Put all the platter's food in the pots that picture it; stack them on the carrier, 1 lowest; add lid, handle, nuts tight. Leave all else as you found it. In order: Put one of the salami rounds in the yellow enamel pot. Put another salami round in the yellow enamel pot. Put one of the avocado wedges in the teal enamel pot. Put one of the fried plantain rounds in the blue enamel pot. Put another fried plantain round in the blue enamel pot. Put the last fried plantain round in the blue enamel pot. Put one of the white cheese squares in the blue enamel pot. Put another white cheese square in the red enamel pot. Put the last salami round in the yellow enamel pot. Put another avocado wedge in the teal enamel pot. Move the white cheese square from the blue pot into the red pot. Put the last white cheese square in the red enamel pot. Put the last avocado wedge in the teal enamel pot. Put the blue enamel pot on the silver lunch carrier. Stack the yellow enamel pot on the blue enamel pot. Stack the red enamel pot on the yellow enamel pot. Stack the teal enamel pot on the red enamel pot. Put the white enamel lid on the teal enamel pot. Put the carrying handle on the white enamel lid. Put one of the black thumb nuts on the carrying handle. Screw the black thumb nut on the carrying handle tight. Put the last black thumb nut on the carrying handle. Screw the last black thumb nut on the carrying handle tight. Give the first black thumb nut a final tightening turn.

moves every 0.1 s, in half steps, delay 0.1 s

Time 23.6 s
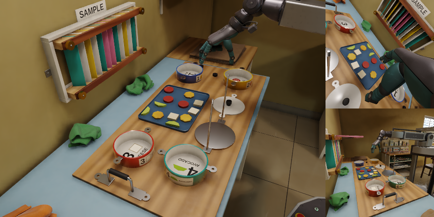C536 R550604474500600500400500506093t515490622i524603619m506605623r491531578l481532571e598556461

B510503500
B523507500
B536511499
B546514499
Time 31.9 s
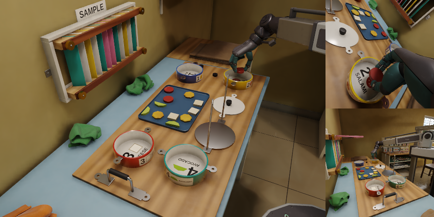C536 R588637521501600500400501491033t515520622i524568623m507569623r492529566l483531559e622583503

hold
R496498498
hold
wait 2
R496524498
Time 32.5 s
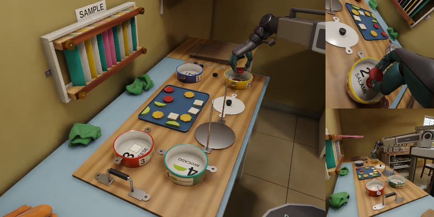C536 R588637521501600500400501491033t515520622i524568623m507569623r492529566l483531559e621583503

R493550498
R494556500
R497550500
R499538498501500502500
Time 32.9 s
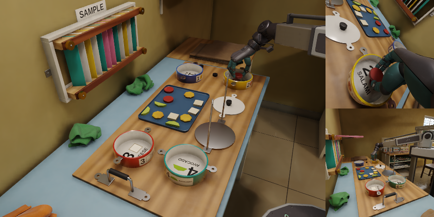C536 R587645521501600500400501491033t515520622i524568623m507569623r492529566l483531559e621590504

R499526498t501506499i499497500m500498499
R499512498500500500500t500502500i500499500m500499500r500500499
Rt500499500i500501500m500501500r500499500
Rr499500500
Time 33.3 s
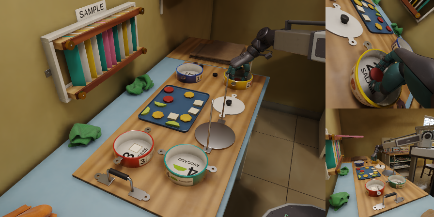C536 R587652521500600500400500491034t515519622i524569623m507569623r492529566l483531559e621596504

Rt500499500i500501500m500501500r500501500
Rt500499500i500501500m500501500r500501500
Rt500497500i500503500m500503500r500500499
Rt500495500i500508500m500508500r500500503l500500502
Rm500508500r499501504l499501505
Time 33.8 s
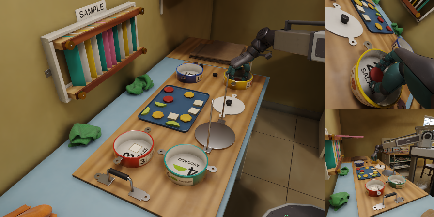C536 R587652521500600500400500491039t515517622i524571623m507571623r492529567l483531559e621596504

Rt500498500i500505500r499501505l500500505
Rt500501500i500502500r499502505
Rt500502500r500501503l500500506
Ri500501500r500501503
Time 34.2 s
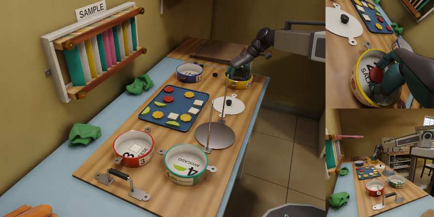C536 R587652521500600500400500491050t515514622i524579623m507579623r491531574l483531564e621596504

Rr500500502
Rr500500502l500501502
R499496498r500500502l500501502
R499472498l500501502
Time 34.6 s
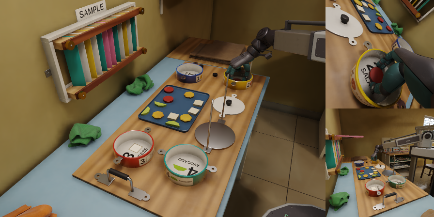C536 R587651521500600500400500491049t515515622i524579623m507579623r491531577l482531569e621596504

R493446498t500498500i500502500m499502500
R470440487t500496500i500505500m499505500
R441452472500498500500m500504500
R420474464500496500500
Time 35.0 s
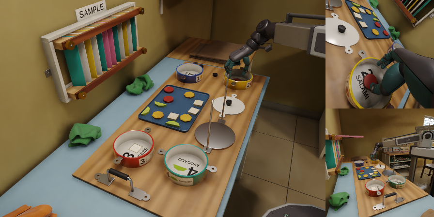C536 R581640518500600500400500491056t515512622i524583623m506583623r491531578l482532570e616586501

R409494460500496500500
R405502459
R405504456500496500500
R405504456
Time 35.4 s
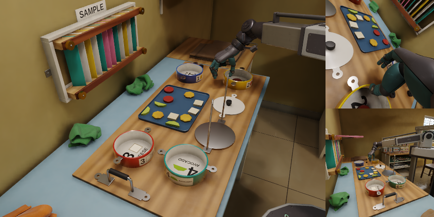C536 R561640509501600500401501488057t515512622i524584623m507584623r491531578l482532570e599585494

R405504456500496503500
R406504457
R405504459500498500500
R404504457500496500500
